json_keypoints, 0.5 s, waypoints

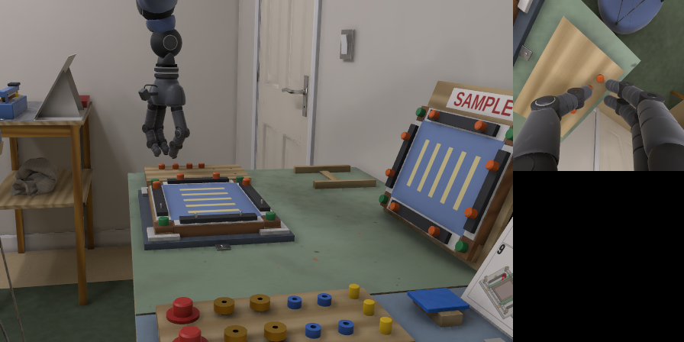R 534 249 71, 0 0 -100, -75 66 0, 20, tips 0 -22 177, 15 21 178, -15 21 178. Base. Camera 721 -1117 339, 3 97 -23, 100 -2 3
{"arm": {"points": [534.6, 249.7, 191.4, 549.6, 235.9, 71.4, 519.3, 262.7, 71.3], "thumb": [0.0, -22.3, 176.7], "index": [15.2, 20.5, 177.9], "middle": [-15.2, 20.8, 177.9]}, "base": [0.0, 0.0, 0.000]}

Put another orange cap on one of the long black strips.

{"arm": {"points": [524.7, 237.9, 175.5, 539.7, 224.2, 55.6, 509.4, 251.0, 55.5], "thumb": [0.0, -21.8, 177.0], "index": [15.2, 20.6, 177.9], "middle": [-15.2, 20.0, 177.9]}}
